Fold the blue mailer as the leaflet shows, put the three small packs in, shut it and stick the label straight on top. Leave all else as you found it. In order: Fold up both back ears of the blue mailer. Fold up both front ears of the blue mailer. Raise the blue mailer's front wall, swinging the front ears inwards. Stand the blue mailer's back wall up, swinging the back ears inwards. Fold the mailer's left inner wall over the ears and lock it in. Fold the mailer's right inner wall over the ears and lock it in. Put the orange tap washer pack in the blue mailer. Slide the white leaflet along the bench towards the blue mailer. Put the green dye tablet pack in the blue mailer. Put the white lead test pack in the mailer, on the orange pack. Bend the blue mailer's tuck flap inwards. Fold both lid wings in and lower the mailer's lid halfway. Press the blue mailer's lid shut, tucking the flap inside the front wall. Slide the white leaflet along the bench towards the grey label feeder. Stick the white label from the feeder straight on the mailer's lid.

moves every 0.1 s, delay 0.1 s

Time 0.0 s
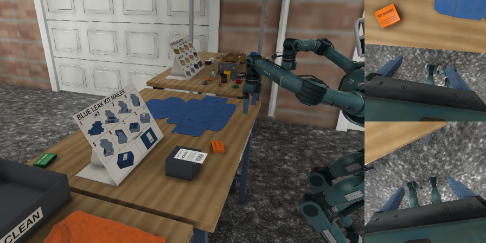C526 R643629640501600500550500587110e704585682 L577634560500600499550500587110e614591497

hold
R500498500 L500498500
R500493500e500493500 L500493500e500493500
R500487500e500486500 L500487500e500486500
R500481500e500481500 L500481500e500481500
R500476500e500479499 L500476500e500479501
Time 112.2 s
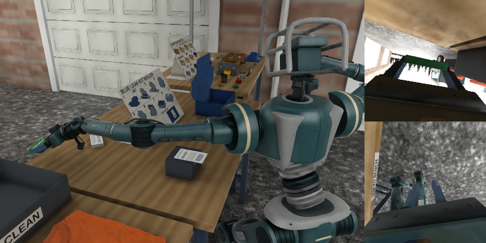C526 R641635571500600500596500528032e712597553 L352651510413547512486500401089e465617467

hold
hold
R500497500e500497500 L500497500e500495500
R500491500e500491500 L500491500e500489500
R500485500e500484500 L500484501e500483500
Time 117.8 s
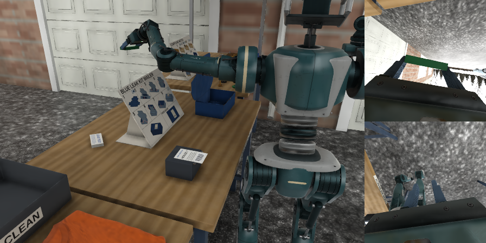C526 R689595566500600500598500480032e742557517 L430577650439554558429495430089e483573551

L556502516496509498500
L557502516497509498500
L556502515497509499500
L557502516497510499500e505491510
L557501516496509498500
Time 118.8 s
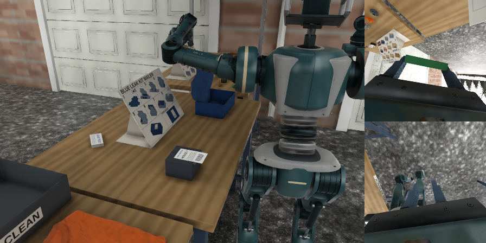C526 R688595566500600500598500480032e742557517 L487578665462564567410491457089e488566562

L557501515496509499500e516486521
L556500515497509499500e518486522
L556501515497509498500
L557501514496510498500
L557501514496510499500
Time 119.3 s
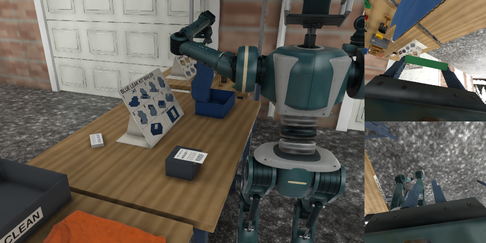C526 R688595566500600500598500480032e742557517 L521578673476570568404491475089e497560574

L557501514497509499500
L556501514497509498500
L557502514497510498500e531491522
L554510512497511499500
L549519507497512498500
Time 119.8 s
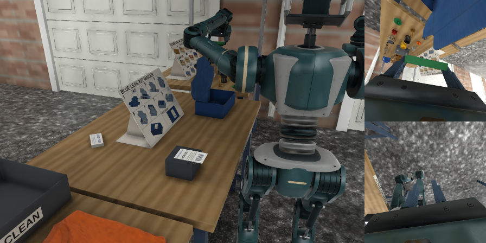C526 R688595566500600500598500480032e742557517 L552579681490575566401493493089e513555587

L533534499498513498500
L514546491499513498500
L498552486500512498500e474521488
L490552483500511498500
L487551482500510498500
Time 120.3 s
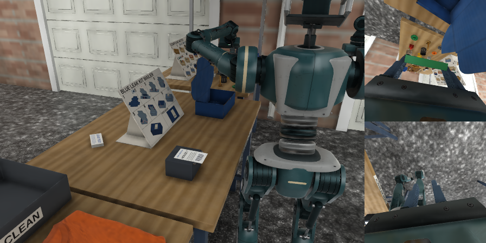C526 R689595566500600500598500480032e742557517 L566596680505577564401495514089e512562588

L486552482499510499500
L486551483499510499500
L486552482500510498500
L486551482500510498500
L486548483500509499500
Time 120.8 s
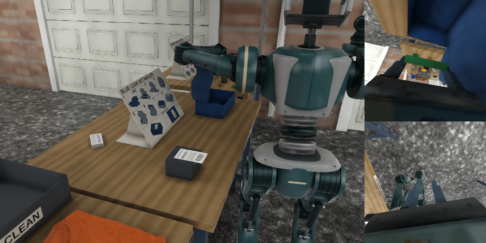C526 R689595566500600500598500480032e742557517 L559626669521577560406499534089e499574579

L491530490500505499500
hold
hold
L501499500
hold
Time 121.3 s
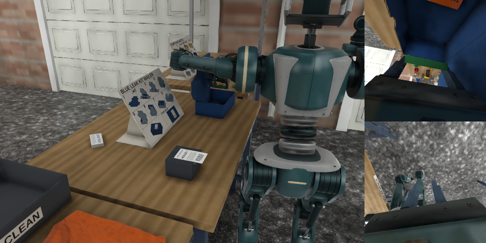C526 R689595566500600500598500480032e742557517 L555640665527577558409500542089e496579575

L500502500
L499516501e503501504
L498531502
L499540502
L500542501
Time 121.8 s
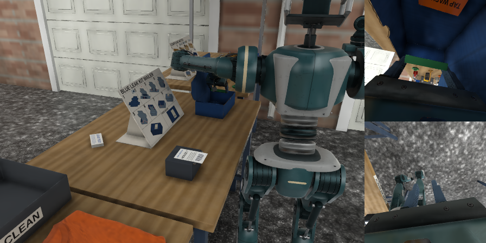C526 R688595566500600500598500480032e742557517 L554648665527577558409500542089e497580576

L500540500
L500535499
L499527499
L499519499
L499509499
